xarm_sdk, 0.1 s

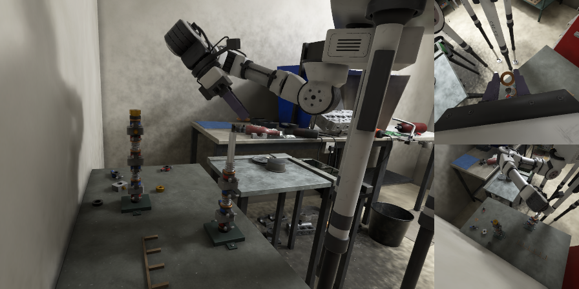R 374 276 1102, -66 -25 -71, -34 94 -1, 30. Base. Camera 159 811 1167, 45 -86 -25, -88 -48 8
arm.set_servo_cartesian([373.7, 276.3, 1102.4, -179.4, -45.0, -160.4])
arm.set_gripper_position(229)
base.move(0.0, 0.0, 0.0)

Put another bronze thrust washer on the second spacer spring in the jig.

arm.set_servo_cartesian([390.0, 276.9, 1099.2, -179.3, -44.9, -160.6])
arm.set_gripper_position(0)
base.move(-0.2, 0.0, 0.0)
